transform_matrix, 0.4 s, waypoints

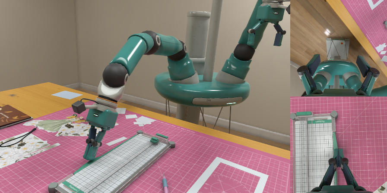R 638 -614 35, 33 -32 -89, -70 -71 0, 0. L 464 -2 329, 0 0 -100, 0 -100 0, 96. Camera 1196 -574 385, -93 18 -31, 18 98 4
right matrix: 0.631 -0.705 0.325 0.638 -0.627 -0.710 -0.322 -0.614 0.458 -0.001 -0.889 0.035; gripper: 0.000
left matrix: 1.000 -0.001 0.000 0.464 -0.001 -1.000 -0.003 -0.002 0.000 0.003 -1.000 0.329; gripper: 0.096

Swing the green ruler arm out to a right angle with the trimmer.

right matrix: 0.638 -0.698 0.326 0.635 -0.622 -0.716 -0.317 -0.617 0.455 0.000 -0.891 0.029
left matrix: 1.000 -0.001 0.000 0.464 -0.001 -1.000 -0.002 -0.003 0.000 0.002 -1.000 0.329
